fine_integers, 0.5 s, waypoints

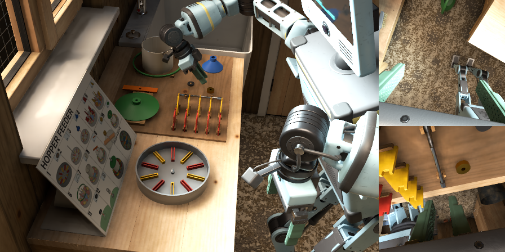R 351 -460 111, -57 16 -81, -26 -97 -1, 22. L 359 375 397, 0 0 -100, 0 -100 0, 110. Base. Camera 633 862 1082, -13 -73 -67, -99 15 4
35099,-46041,11084,-28775,3732,9387,2219,35873,37550,39724,31411,20,50,11000,0,0,0

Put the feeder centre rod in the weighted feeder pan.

35117,-46043,7228,-28881,3804,9266,2224,35853,37535,39693,31419,12,28,11000,-5,-2,0
